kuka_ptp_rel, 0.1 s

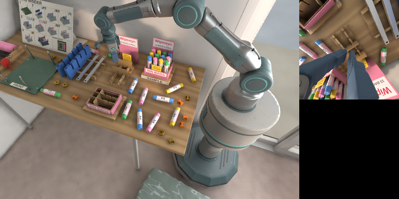R joints -2 50 62 -4 70 146, 725 5 147, -3 -7 -100, 61 -79 4, 8. Torso joints 124. Base. Camera 293 681 827, 18 -56 -80, -94 -34 2

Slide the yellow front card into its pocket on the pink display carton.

PTP_REL {A1 1.82, A2 -0.37, A3 0.26, A4 0.68, A5 -0.18, A6 3.50}
GRIP(9.0)
